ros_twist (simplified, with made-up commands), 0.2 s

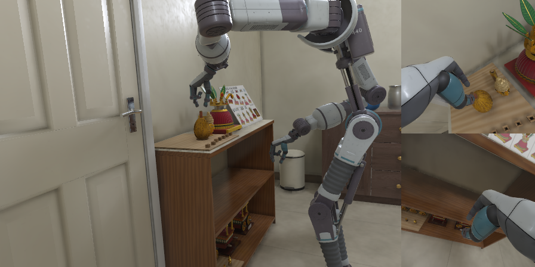R 358 -262 622, 11 16 -98, 98 -15 8, 15, tips 21 33 153, 23 82 155, 9 54 93. L 628 175 1017, 1 0 -100, -100 -2 -1, 14, tips 22 -34 153, 23 -82 155, 9 -54 92. Base. Camera -133 1552 1119, 48 -86 -16, -87 -48 -6

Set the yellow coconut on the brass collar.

right_twist: {linear: {x: 0.000, y: 0.000, z: 0.000}, angular: {x: 0.00, y: 0.00, z: 0.00}}
right_gripper: {position: 0.015}
right_thumb: {thumb_x: 0.000, thumb_y: 0.000, thumb_z: 0.000}
right_index: {index_x: 0.000, index_y: 0.000, index_z: 0.000}
right_middle: {middle_x: 0.000, middle_y: 0.000, middle_z: 0.000}
left_twist: {linear: {x: 0.000, y: -0.002, z: -0.001}, angular: {x: 0.01, y: -0.01, z: 0.03}}
left_gripper: {position: 0.014}
left_thumb: {thumb_x: 0.000, thumb_y: 0.000, thumb_z: 0.000}
left_index: {index_x: 0.000, index_y: 0.000, index_z: 0.000}
left_middle: {middle_x: 0.000, middle_y: 0.000, middle_z: 0.000}
cmd_vel: {linear: {x: 0.000, y: 0.000}, angular: {z: 0.00}}
